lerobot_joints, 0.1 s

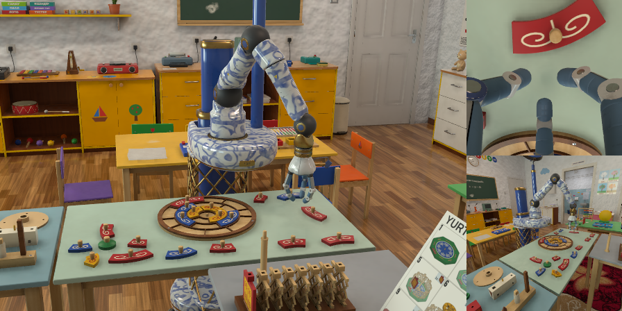R joints -5 44 23 112 -30 32 82, 431 170 811, -1 -1 -100, 83 -56 0, 32, tips 0 -24 146, 20 12 147, -21 12 147. Torso joints 532. Base. Camera 1965 -418 1480, -93 21 -31, 22 98 1
{"j1.pos": -5.0, "j2.pos": 43.7, "j3.pos": 22.9, "j4.pos": 111.7, "j5.pos": -29.7, "j6.pos": 32.2, "j7.pos": 82.2, "grip.pos": 22, "thumb_x.pos": 0.0, "thumb_y.pos": -23.7, "thumb_z.pos": 146.4, "index_x.pos": 20.5, "index_y.pos": 11.9, "index_z.pos": 147.0, "middle_x.pos": -20.7, "middle_y.pos": 12.3, "middle_z.pos": 146.7, "t1.pos": 531.8, "forward.pos": 0.0, "left.pos": 0.0, "turn_left.pos": 0.0}

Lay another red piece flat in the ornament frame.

{"j1.pos": -7.7, "j2.pos": 46.9, "j3.pos": 24.6, "j4.pos": 106.7, "j5.pos": -31.6, "j6.pos": 34.4, "j7.pos": 79.3, "grip.pos": 22, "thumb_x.pos": 0.0, "thumb_y.pos": -23.8, "thumb_z.pos": 146.4, "index_x.pos": 20.6, "index_y.pos": 11.9, "index_z.pos": 147.0, "middle_x.pos": -20.3, "middle_y.pos": 11.9, "middle_z.pos": 146.7, "t1.pos": 531.3, "forward.pos": -0.1, "left.pos": 0.0, "turn_left.pos": 0.0}
